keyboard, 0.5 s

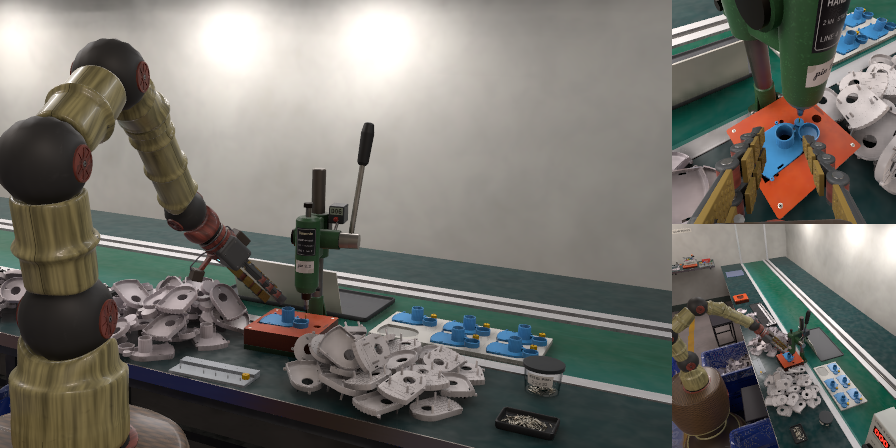R -124 476 1596, 59 70 40, 56 0 -83, 44. Base. Camera 596, 1 20 98, 100 -3 0

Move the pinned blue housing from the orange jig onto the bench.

> d26 f32 w17
